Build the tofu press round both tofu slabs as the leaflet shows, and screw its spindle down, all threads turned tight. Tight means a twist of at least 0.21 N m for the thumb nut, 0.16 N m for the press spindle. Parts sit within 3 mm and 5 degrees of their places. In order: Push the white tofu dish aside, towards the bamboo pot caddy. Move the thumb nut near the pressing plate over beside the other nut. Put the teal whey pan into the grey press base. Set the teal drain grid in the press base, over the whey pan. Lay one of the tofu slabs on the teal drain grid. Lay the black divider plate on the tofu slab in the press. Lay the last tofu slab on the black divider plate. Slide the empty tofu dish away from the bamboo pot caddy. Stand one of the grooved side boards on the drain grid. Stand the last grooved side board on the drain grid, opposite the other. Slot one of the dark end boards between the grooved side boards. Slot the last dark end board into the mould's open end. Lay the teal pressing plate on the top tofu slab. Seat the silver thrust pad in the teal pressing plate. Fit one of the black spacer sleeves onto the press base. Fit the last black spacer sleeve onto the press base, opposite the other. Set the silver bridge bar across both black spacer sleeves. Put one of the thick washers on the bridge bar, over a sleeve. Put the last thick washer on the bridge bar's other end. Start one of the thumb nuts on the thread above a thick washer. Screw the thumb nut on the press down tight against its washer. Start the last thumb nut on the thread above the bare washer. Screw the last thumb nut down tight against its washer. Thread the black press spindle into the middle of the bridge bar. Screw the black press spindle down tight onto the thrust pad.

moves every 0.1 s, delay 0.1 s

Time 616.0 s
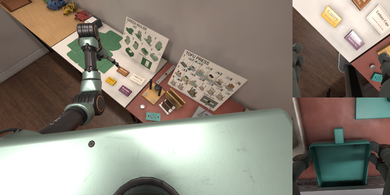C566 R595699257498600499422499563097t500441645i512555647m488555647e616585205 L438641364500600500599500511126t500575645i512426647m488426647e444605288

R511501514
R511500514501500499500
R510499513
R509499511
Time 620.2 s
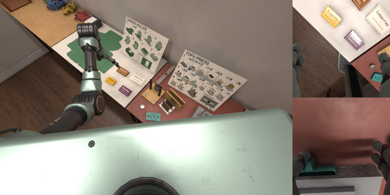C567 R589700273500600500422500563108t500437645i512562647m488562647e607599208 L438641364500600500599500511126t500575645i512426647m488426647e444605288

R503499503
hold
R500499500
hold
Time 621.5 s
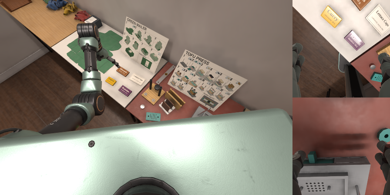C566 R585690274501600506418498557123t500429645i512569647m488569647e611593206 L438641364500600500599500511126t500575645i512426647m488426647e443605288

R489490506504495499500
hold
hold
hold
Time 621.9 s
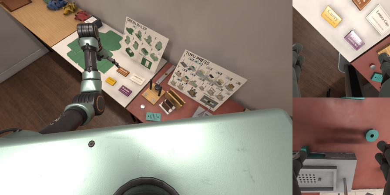C566 R582687276502600509416497554122t500430645i512569647m488569647e609594205 L438641364500600500599500511126t500575645i512426647m488426647e444605288

hold
hold
B499503499
B497512496
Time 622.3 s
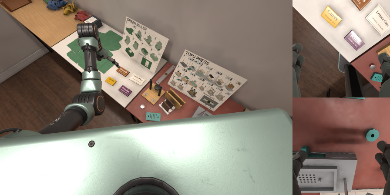C567 R582688276501600509416496554122t500430645i512569647m488569647e609594205 L438641364500600500599500511126t500575645i512426647m488426647e443605288

B493525491
B489537487
B486548483
B485555480
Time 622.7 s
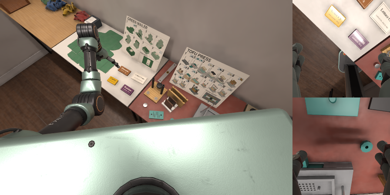C567 R581688275501600509416496554122t500430645i512569647m488569647e607594203 L437641363500600500599500511126t500575645i512426647m488426647e441605287

B484559479
B484561478
B485557479
B486553481
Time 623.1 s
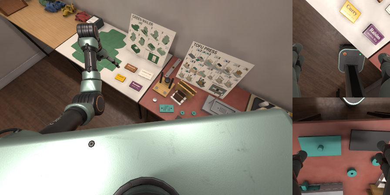C566 R583687276502600509416497554122t500430645i512569647m488569647e610594206 L438641364500600500599500511126t500575645i512426647m488426647e444605289

B488545484
B490534488
B493522492
B497509496
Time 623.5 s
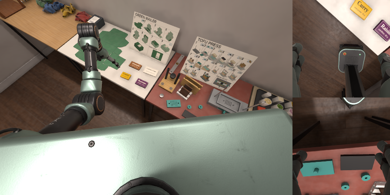C566 R584687276502600509416497554122t500430645i512569647m488569647e612594206 L439641364501600500599499511126t500575645i512426647m488426647e446605289

hold
hold
hold
hold
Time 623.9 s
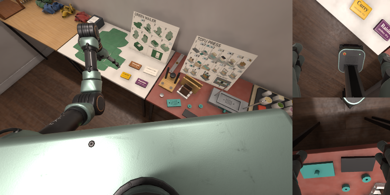C567 R582688276501600509416496554122t500430645i512569647m488569647e608594204 L438641364500600500599500511126t500575645i512426647m488426647e442605287

hold
hold
hold
hold
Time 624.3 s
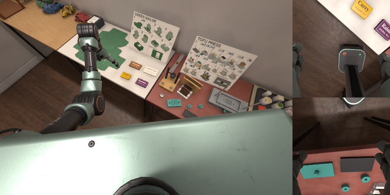C566 R583687276502600509416497554122t500430645i512569647m488569647e610594205 L438641364500600500599500511126t500575645i512426647m488426647e444605288

hold
R495501510501497500500 L500499499
R488502522502494501500
R481503533503490501500
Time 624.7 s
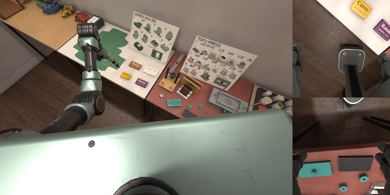C566 R580688281500599511414495550122t500430645i512569647m488569647e605598206 L438641364500600500599500511126t500575645i512426647m488426647e443605288

R477504541503488500500
R475505545503487500500
R476505545503486501500
R476505545503486501500
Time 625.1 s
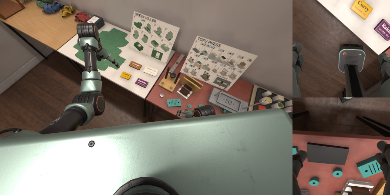C567 R570691300497599515406493532122t500430645i512569647m488569647e589614215 L438641364500600500599500511126t500575645i512426647m488426647e444605288

R476505545503486500500
R476505544503486499500
R476505543503485498500
R480504534503486496500
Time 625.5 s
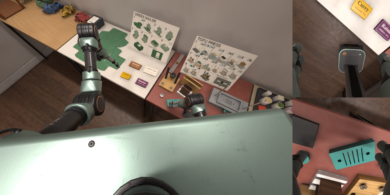C567 R560693320495598517401493510122t500430645i512569647m488569647e573624231 L438641364500600500599500511126t500575645i512426647m488426647e444605288

R486504523503488495500
R493504510503492496500
R498502502502496497500
hold
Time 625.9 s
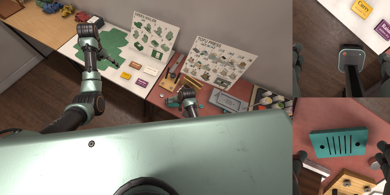C567 R556695326498598520400499497122t500430645i512569647m488569647e566625236 L438641363500600500599500511126t500575645i512426647m488426647e444605287

R500499499501500499500
hold
R500500499500500500500
hold
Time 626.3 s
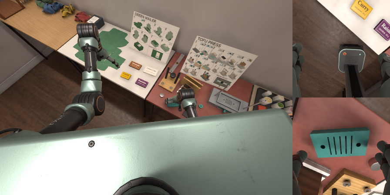C567 R556695326499598521400500497122t500430645i512569647m488569647e566626236 L438641364500600500599500511126t500575645i512426647m488426647e444605287

hold
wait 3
R501499499
hold
hold
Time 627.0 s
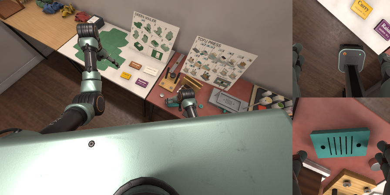C567 R557695326499598521400500497122t500430645i512569647m488569647e566625236 L438641364500600500599500511126t500575645i512426647m488426647e444605287

hold
R500503499
R500507499
R500510499501499499500
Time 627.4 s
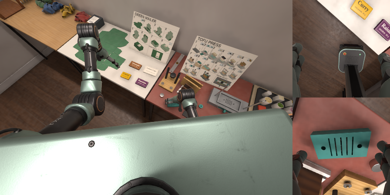C567 R557697326499598521400500497122t500430645i512569647m488569647e566626236 L438641364500600500599500511126t500575645i512426647m488426647e444605287

R500511499
R499510499
R499506499
R500502499
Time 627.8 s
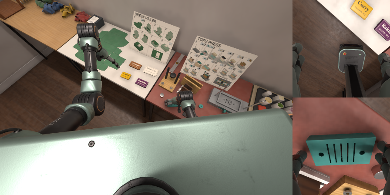C567 R556702326500598521400501496122t500430645i512569647m488569647e565626236 L438641364500600500599500511126t500575645i512426647m488426647e444605287

hold
R500500499
hold
Rt500504500i500496500m500496500
Rt500505500i500495500m500495500
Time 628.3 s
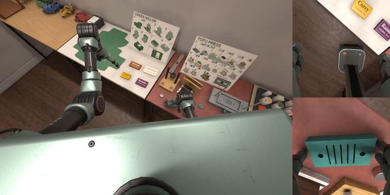C567 R556702326500598521400501496121t500431645i512568647m488568647e565626236 L438641364500600500599500511126t500575645i512426647m488426647e444605287

Rt500505500i500495500
Rt500503500i500495500m500496500
Rt500502500i500495500m500495500
Rt500502500i500495500
Rt500503500i500495500m500495500
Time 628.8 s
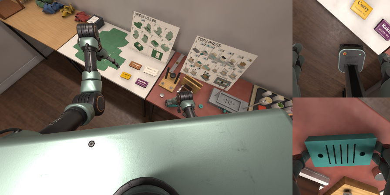C567 R556702326500598521400501496107t500437645i512560647m488561647e565626236 L438641364500600500599500511126t500575645i512426647m488426647e444605287

Rt500501500i500499500m500495500
Rm500499500
Rt500507502i500495501m500496501
Rt500515502i500489501m500491501
Rt500519502i500486501m500487501
R500500499m500487501
Rt500519501i500484501m500485501
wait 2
Ri500485501
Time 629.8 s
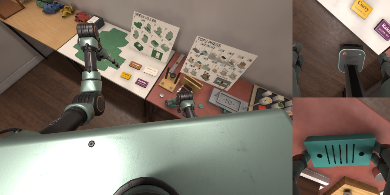C567 R557702326500598521400501496103t500439645i512558647m488558647e565626237 L438641364500600500599500511126t500575645i512426647m488426647e444605287

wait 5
R500492499
R503483499500501500500
R518477498500505502500
R535475496499509503500
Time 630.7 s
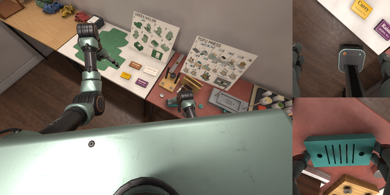C567 R558698326500598521400500498103t500439646i512558647m488558647e569625235 L438641363500600500599500511126t500575645i512426647m488426647e444605287

R549480495500509500500
R556487495500507498500
R560490496500506499500
R559491497499506500500
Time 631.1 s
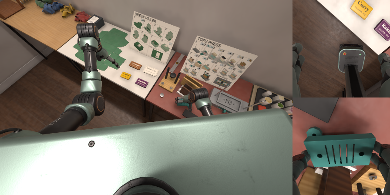C567 R579690324502598521400500510103t500439646i512558647m488558647e594618235 L438641364500600500599500511126t500575645i512426647m488426647e444605288

R560491496498507499500
R560490495497507499500
R559490492496505498500
R558490491496504496500
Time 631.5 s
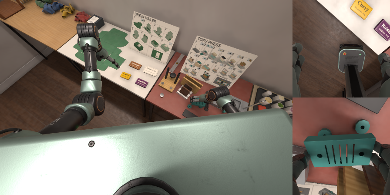C567 R606687322505598517402501519103t500439646i512558647m488558647e617602238 L438641364500600500599500511126t500575645i512426647m488426647e443605287

R557491491496504494500
R558492492497504493500
R559493497498505493500
R558494503500506494500
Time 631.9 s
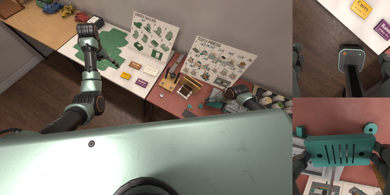C567 R631684319514598511404511525103t500439646i512558647m488558647e627589242 L438641364500600500599500511126t500575645i512426647m488426647e443605287

R558497510503509496500
R555500514506512499500
R541506512507514504500
R525511507507513507500
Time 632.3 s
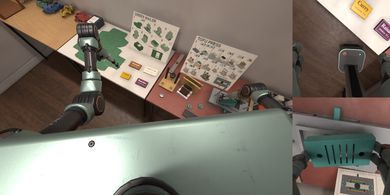C567 R656684324518597513409511540103t500439646i512558647m488558647e627590249 L438641364500600500599500511126t500575645i512426647m488426647e443605287

R510510502505508506500
R502506500503504504500
R498502499
R498499499501501500500
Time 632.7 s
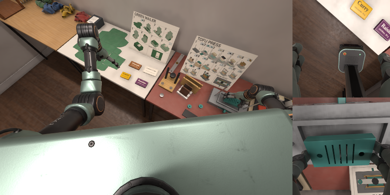C567 R660688326511598518414501550103t500439646i512558647m488558647e625593252 L438641363500600500599500511126t500575645i512426647m488426647e443605287

hold
hold
hold
hold
hold
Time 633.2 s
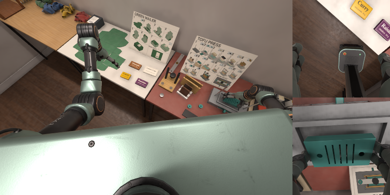C567 R660688326511598518414501551103t500439646i512558647m488558647e625593251 L438641363500600500599500511126t500575645i512426647m488426647e443605287

R498497498
hold
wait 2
R498499499
R497501498
